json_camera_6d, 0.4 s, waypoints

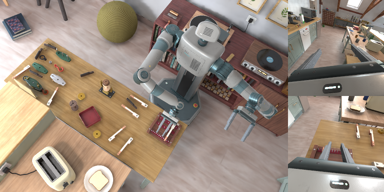R 124 274 1929, -49 84 24, -83 -54 17, 39. L 559 234 1594, -54 84 -8, -81 -54 -21, 128. Base. Camera 1945, 8 -41 -91
{"right": {"position": [0.124, 0.274, 1.929], "rotation": [-0.268, 0.116, -0.956, -0.827, -0.538, 0.166], "gripper": 0.039}, "left": {"position": [0.559, 0.234, 1.594], "rotation": [0.222, 0.050, -0.974, -0.813, -0.541, -0.213], "gripper": 0.128}, "base": [0.000, 0.000, 0.000]}

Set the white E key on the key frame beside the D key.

{"right": {"position": [-0.031, 0.316, 1.896], "rotation": [-0.275, 0.096, -0.957, -0.811, -0.558, 0.177], "gripper": 0.039}, "left": {"position": [0.559, 0.233, 1.594], "rotation": [0.223, 0.049, -0.974, -0.813, -0.542, -0.213], "gripper": 0.128}, "base": [0.000, 0.000, 0.000]}
